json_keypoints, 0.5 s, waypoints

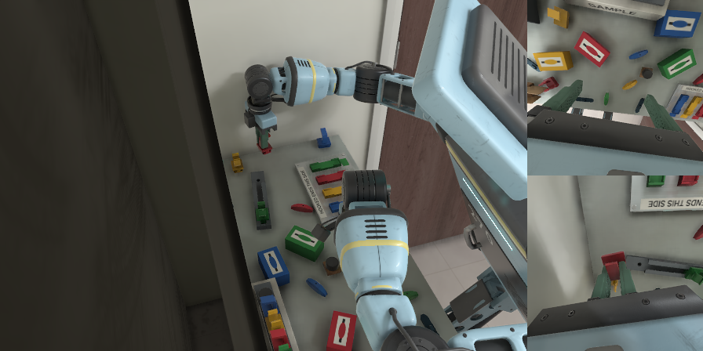R 466 -591 97, 1 0 -100, -28 96 -1, 16. L 359 -69 189, 0 0 -100, 0 -100 0, 110. Base. Camera 599 478 1012, -9 -71 -70, -98 18 -6
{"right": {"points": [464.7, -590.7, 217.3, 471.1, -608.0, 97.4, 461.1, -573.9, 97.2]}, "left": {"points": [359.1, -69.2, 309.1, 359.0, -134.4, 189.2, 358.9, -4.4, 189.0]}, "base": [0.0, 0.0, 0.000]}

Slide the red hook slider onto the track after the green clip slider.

{"right": {"points": [470.7, -579.4, 242.2, 483.9, -587.7, 122.3, 459.9, -570.1, 122.2]}, "left": {"points": [359.3, -69.1, 309.0, 359.1, -134.2, 189.1, 359.1, -4.2, 188.9]}, "base": [0.1, 0.0, 0.000]}
